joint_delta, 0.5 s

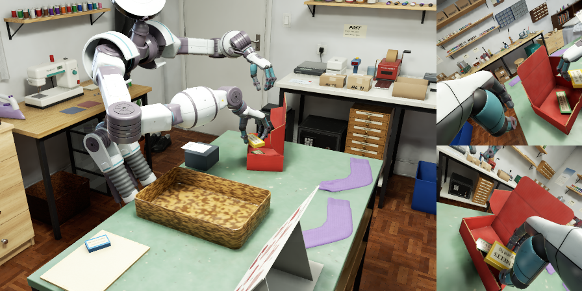R joints 88 55 -75 116 65 -52 19, 675 -111 139, 6 7 -100, 71 69 9, 47, tips 22 22 153, 30 89 155, 6 89 155. L joints 83 65 -55 131 56 -69 51, 636 200 276, 15 -13 -98, -96 24 -17, 20, tips 21 -38 153, 30 -78 154, 6 -79 154. Torso joints 498. Base. Camera 1056 -1731 843, -29 87 -41, 95 32 0

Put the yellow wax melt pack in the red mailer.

R484392468421451512504485t500517497i500490498m500494499 L500500501501500500500501t500500500i500500500m500500500
